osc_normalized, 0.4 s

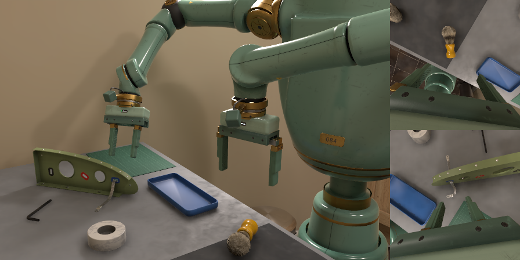R 406 -459 86, 38 19 -91, 45 -89 0, 50. L 406 -69 136, 0 0 -100, 0 -100 0, 110. Base. Camera 1067 352 465, -73 -62 -30, -65 76 0

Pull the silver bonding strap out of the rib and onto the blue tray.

[-0.004, -0.003, -0.130, 0.000, 0.000, 0.000, 0.10, 0.002, 0.001, -0.133, 0.000, 0.000, 0.000, -1.00, 0.000, 0.000, 0.000]
